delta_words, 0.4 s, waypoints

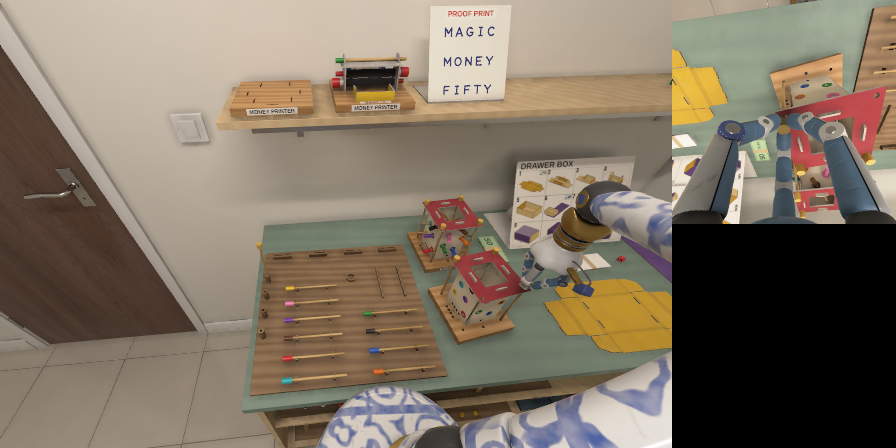R 456 560 399, -1 100 6, -86 -4 51, 9, tips 0 -13 146, 10 6 147, -12 7 146. Base. Head -2 43. Camera 1563, 0 68 73, 100 0 0

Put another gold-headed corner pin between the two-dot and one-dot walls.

R down 6 close 9t500510495i485493492m514493492 B500500500 E500500
